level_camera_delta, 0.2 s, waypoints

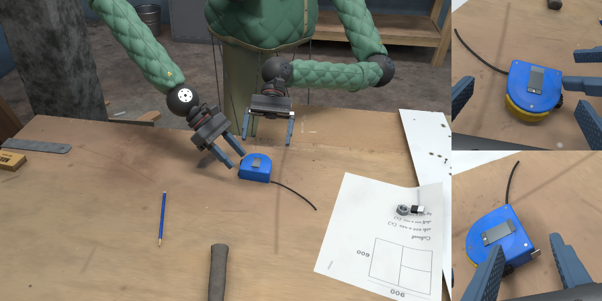R 17 668 819, 67 61 -43, -54 0 -84, 50. L 103 648 879, -19 56 -81, -97 0 22, 110. Camera 732, -1 62 79, 100 1 0

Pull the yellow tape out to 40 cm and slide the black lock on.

R492507496499481498494 L486501499500500500500
